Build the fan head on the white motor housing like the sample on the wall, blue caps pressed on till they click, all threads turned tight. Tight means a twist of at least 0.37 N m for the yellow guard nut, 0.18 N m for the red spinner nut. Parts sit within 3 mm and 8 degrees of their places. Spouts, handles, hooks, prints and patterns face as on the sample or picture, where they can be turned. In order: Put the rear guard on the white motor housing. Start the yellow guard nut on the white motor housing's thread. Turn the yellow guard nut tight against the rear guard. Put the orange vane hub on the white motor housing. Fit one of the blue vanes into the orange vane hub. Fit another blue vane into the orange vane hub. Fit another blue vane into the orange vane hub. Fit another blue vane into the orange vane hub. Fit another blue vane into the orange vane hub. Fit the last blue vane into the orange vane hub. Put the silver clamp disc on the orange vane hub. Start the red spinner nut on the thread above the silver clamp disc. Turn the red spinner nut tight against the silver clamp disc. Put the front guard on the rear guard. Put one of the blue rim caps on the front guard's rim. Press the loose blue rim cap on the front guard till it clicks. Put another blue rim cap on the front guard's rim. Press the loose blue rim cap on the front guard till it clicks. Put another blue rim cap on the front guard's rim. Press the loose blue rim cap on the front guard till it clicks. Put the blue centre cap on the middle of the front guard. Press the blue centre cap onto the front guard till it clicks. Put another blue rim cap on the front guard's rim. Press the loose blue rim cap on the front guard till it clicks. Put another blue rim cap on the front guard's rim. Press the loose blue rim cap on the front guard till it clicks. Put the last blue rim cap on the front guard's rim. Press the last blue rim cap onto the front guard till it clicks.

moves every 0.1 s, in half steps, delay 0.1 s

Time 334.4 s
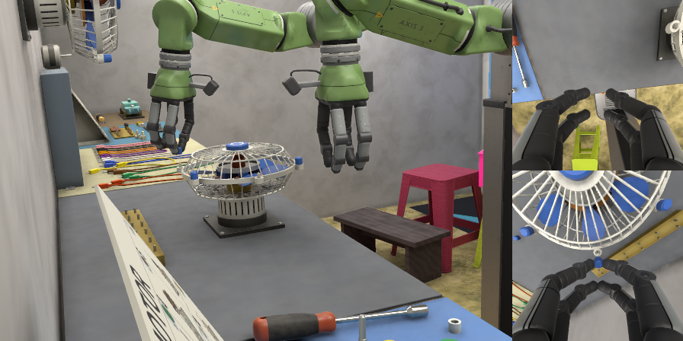C513 R457550534484598506468500405010t518489646i518514646m482507644r482493644e537496562 L534550476500600500482500598022t519519646i518481647m482481646r482518647e608503491

R503520499
R502520501
R502520501
hold
hold
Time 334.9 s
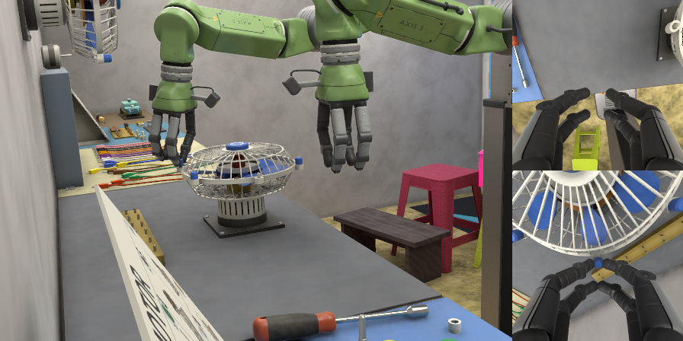C513 R457555534484598506468500405010t518489646i518514646m482507644r482493644e538498563 L534550476500600500482500598022t519519646i518481647m482481646r482518647e608503491

R504498501
hold
Rt500505499i500493498
Rt500502499i500497499m500499500r500501500
Rt500499500i500501500m500501500r500499500
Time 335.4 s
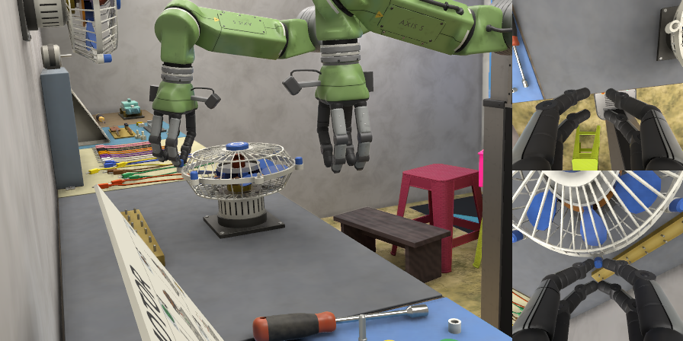C513 R457555534484598506468500405010t518489647i518514646m482507644r482493644e538499563 L534550476500600500482500598022t519519646i518481647m482481646r482518647e608503491

hold
Rt500498500i500502500m500502500r500498500
Rt500498500i500502500m500503500r500497500
Rt500496500i500504500m500504500r500496500
Rt500495500m500507501r500493501
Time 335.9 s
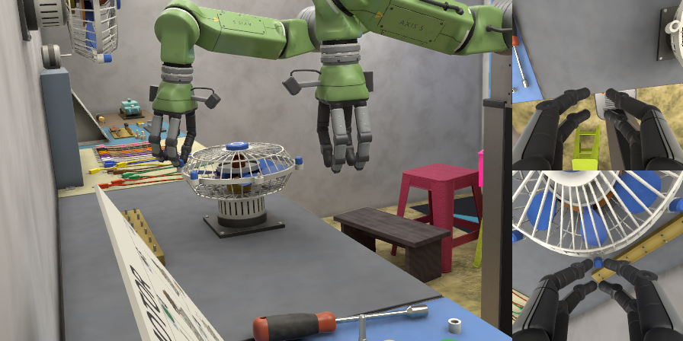C513 R457555534484598506468500405015t518486647i518517646m482509644r482491645e538499563 L534550476500600500482500598022t519519646i518481647m482481646r482518647e608503491

Ri500502500m500507502r500493502
Ri500499500m500506502r500494502
Ri500499500m500504501r500496501
R501488498
R500472496499500497500
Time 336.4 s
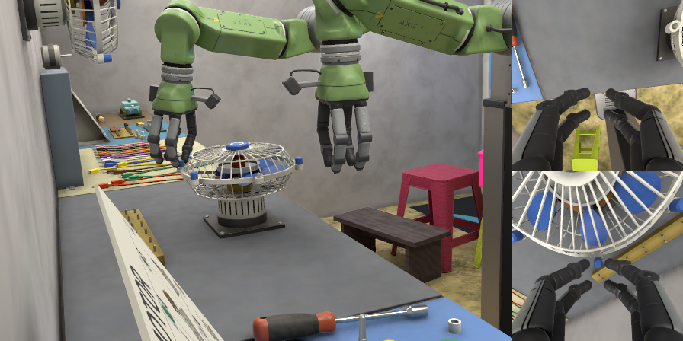C513 R458555534484599506468500405021t518482647i518518646m482517646r482483646e538499563 L534550476500600500482500598022t519519646i518481647m482481646r482518647e608503491

R496474488495500490500m500501500r500499500
R490490481493500480500
R489504479492500477500
R491504484495500481500
R497502490495500490500
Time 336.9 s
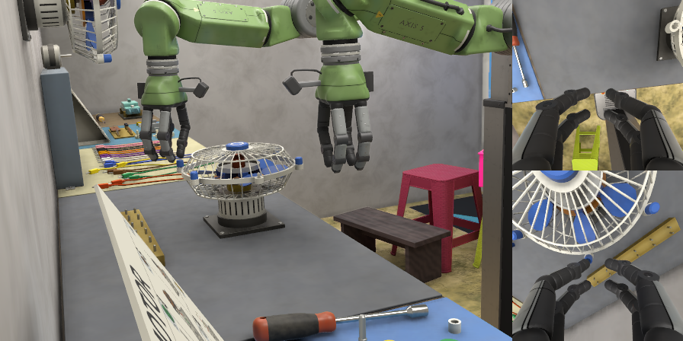C513 R456553529497600501468500405021t518481647i518518646m482518646r482482646e530491560 L534550476500600500482500598022t519519646i518481647m482481646r482518647e608503491

hold
hold
R504496501500500500500
hold
hold
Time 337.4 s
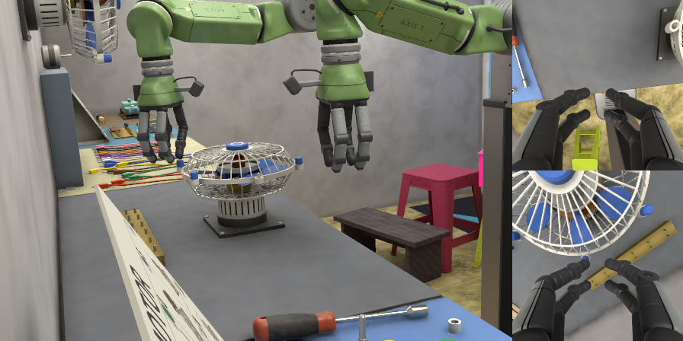C513 R455553528500600500468500405021t518481647i518518646m482518646r482482646e527488559 L534550476500600500482500598022t519519646i518481647m482481646r482518647e608503491

R502500501
hold
R504500501
R503502503
R505508504
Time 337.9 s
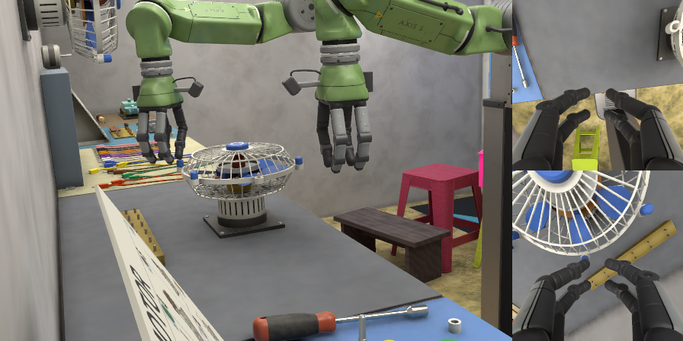C513 R455553528500600500468500405021t518481647i518518646m482518646r482482646e526488559 L533550476500600500482500598022t519519646i518481647m482481646r482518647e608503491

R507514505
R510522508
R513532510
R513540510t500497502
R516546508t501493503
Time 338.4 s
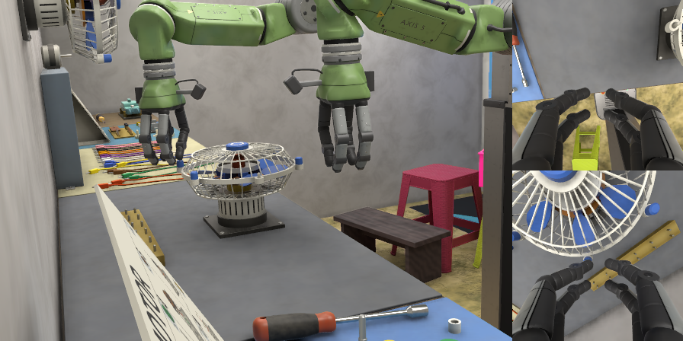C513 R456554530499600500468500405015t518488643i518518646m482518646r482482646e527489560 L534550476500600500482500598022t519519646i518481647m482481646r482518647e608503491

R516550508t501490505
Rt501487507
R513542501501502498500t501484509
R506526496t502481510
R501512492t502478510
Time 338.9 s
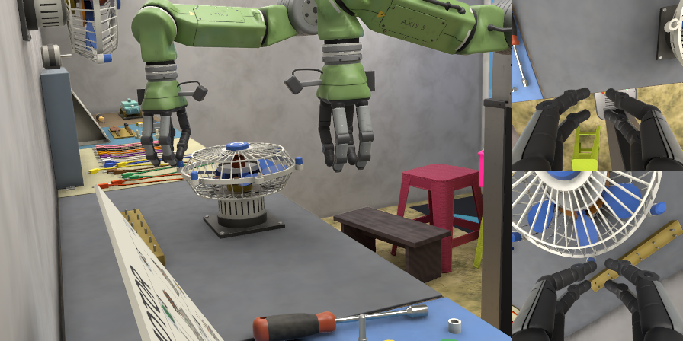C513 R456555531499600500467500405011t518491641i518518646m482518646r482482646e527490561 L534550476499600500482500598022t519519646i518481647m482481646r482518647e608503491

R499498491t502478509
R500488494t502480507
R503482499
R504478501t501493502
Rt499509497
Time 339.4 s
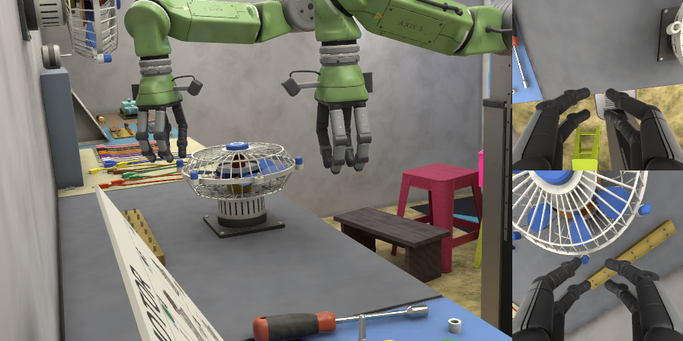C513 R455552528501600500467501406035t520468651i518518646m482518646r482482646e526488559 L533550476500600500482500598022t519519646i518481647m482481646r482518647e608503491

R506492502t498513496
R504498501t498512496
Rt499506498
hold
hold
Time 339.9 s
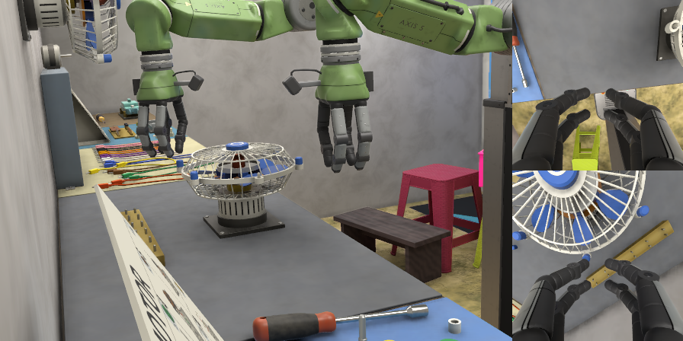C513 R455550529500600500467500406021t518481647i518518646m482518646r482482646e527487559 L534550476500600500482500598022t519519646i518481647m482481646r482518647e608503491

R504508501
R503524503
R505530504
R508528507
R512530509
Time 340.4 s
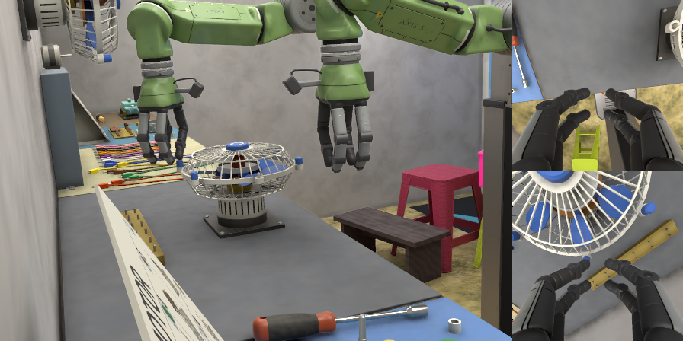C513 R455553529500600500467500406020t518482646i518518646m482518646r482482646e526489560 L534550476500600500482500598022t519519646i518481647m482481646r482518647e608503491

R513542510
R514550508t501496502
R516556508
R515556506t501491505
Rt501488507
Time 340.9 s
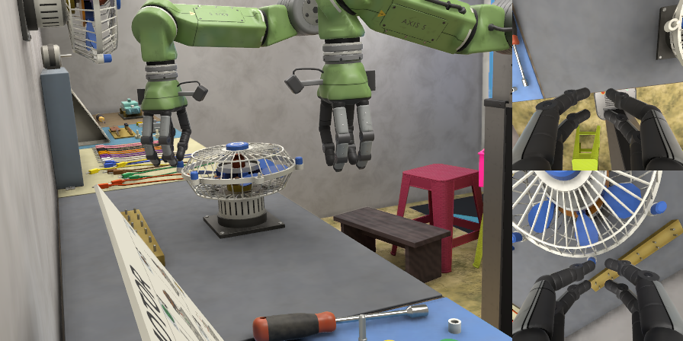C513 R457555531499600500467500406012t518490640i518518646m482518646r482482646e527490560 L534550477499600500482500598022t519519646i518481647m482481646r482518647e608503491

R508538497t501484510
R504520491t501482511
R499504487t502480510
R496492488t502482508
R498484495t502484505
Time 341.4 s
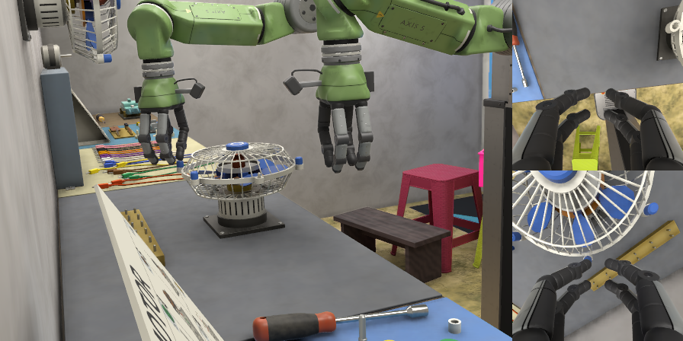C513 R456553529501600500467501405021t518482647i518518646m482518646r482482646e526489560 L534550476500600500482500598022t519519646i518481647m482481646r482518647e608503491

R504478501
R505478504t500502499
R506486502t499510496
Rt499512496
hold
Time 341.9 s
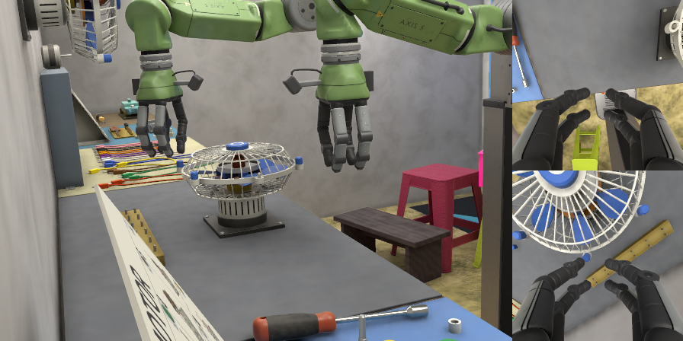C513 R455550529500600500467500406026t519476649i518518646m482518646r482482646e526488559 L534550476500600500482500598022t519519646i518481647m482481646r482518647e608503491

hold
hold
R504478506499496502500
R509462516499492502500
R516464536497480501500
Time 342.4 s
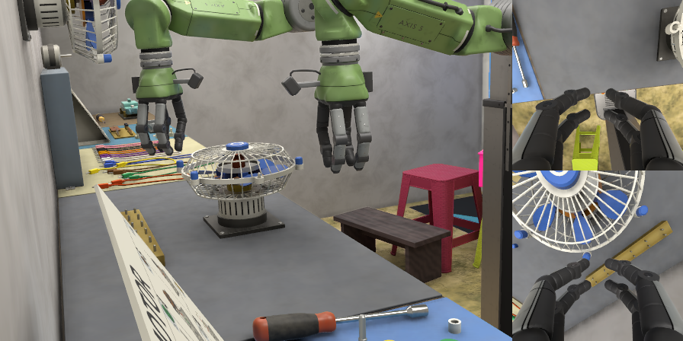C513 R455547529499600500469500405021t519481647i518518646m482518646r482482646e527488560 L533550476500600500482500598022t519519646i518481647m482481646r482518647e608503491

R525482557497468503500
R532494579496456505500
R537500592496448505500
R541502599497442507500
R543508600497442507500
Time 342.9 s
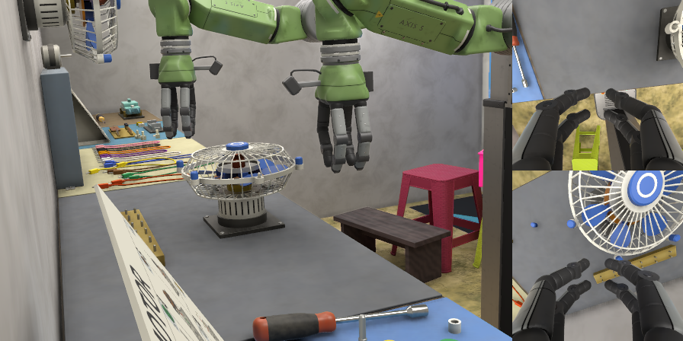C513 R462544546496600496503496400021t519481647i518518646m482518646r482482646e536494570 L534550476500600500482500598022t519519646i518481647m482481646r482518647e608503491

R542524598497444507500
R539540594499446508500
R536552589499448508500
R534560584501450509500
R532570577501454509500
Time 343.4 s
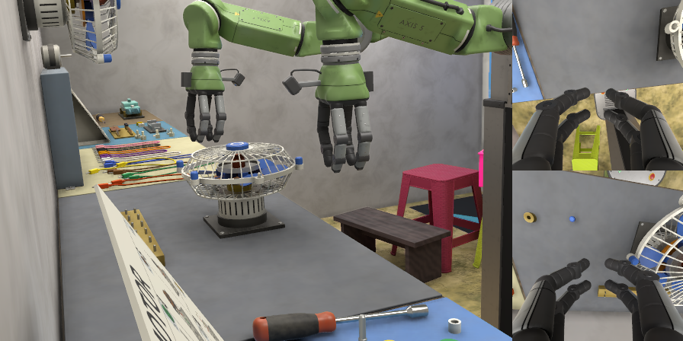C513 R472553570491599490549495413021t519481647i518518646m482518646r482482646e552502582 L534550476500600500482500598022t519519646i518481647m482481646r482518647e608503491

R529576569501460509500
R525580557500466506500
R521578547500474504500
R514564529500482504500
R509544514
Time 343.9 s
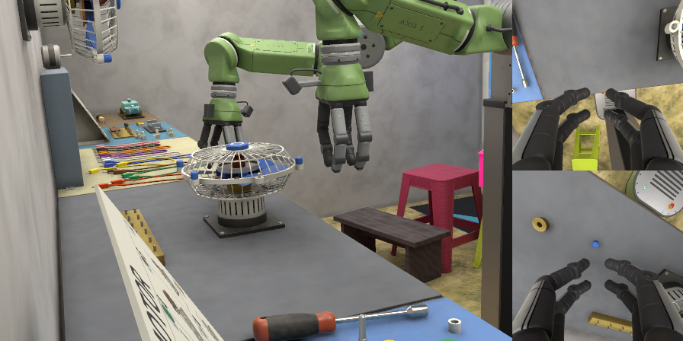C513 R478572585489599487574499433021t519481647i518518646m482518646r482482646e561510588 L534550476500600500482500598022t519519646i518481647m482481646r482518647e608503491

R504522506501496503500
hold
hold
hold
R505518498500502500500
R505536498
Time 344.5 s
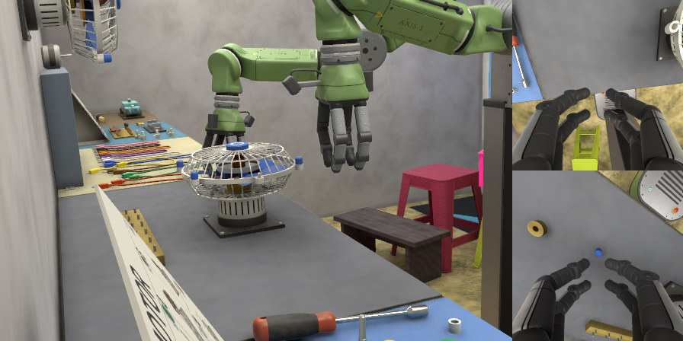C513 R478577587488598486576500435021t519481647i518518646m482518646r482482646e562512589 L534550476500600500482500598022t519519646i518481647m482481646r482518647e608503491

R505542498
R503532499502500501500
R502520501
hold
hold
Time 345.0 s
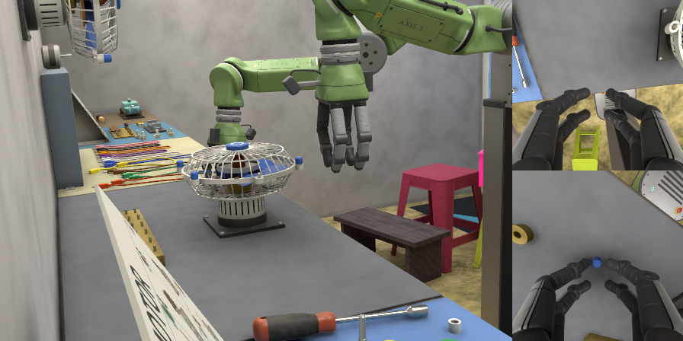C513 R478585586489599487575500434021t519481647i518518646m482518646r482482646e562514589 L533550476500600500482500598022t519519646i518481647m482481646r482518647e608503491

hold
R503498499t500506500i500496500m500496500r500505500
hold
Rt500506499i500495500m500496500
Rt500504500i500495500m500495500r500505500
Rt500501500i500498500m500498500r500501500
